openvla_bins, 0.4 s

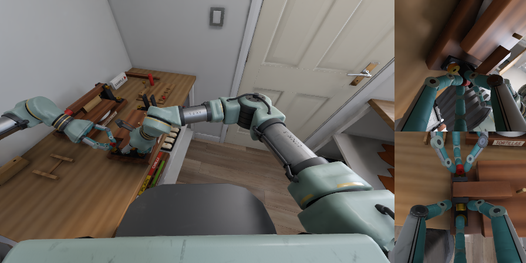R -260 66 543, -63 42 66, 53 -39 75, 33, tips 0 -27 147, 21 12 146, -20 11 146. L -371 57 559, 68 54 49, 41 -84 36, 9, tips 0 17 146, 3 -2 139, -15 -8 146. Base. Camera 551, 0 -64 -77

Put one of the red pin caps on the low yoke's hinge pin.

124 122 122 132 114 137 57 128 128 128 128 128 128 128 128 128 128 128 128 128 128 128 0 128 128 128 128 128 128 128 128 128 128 128 128
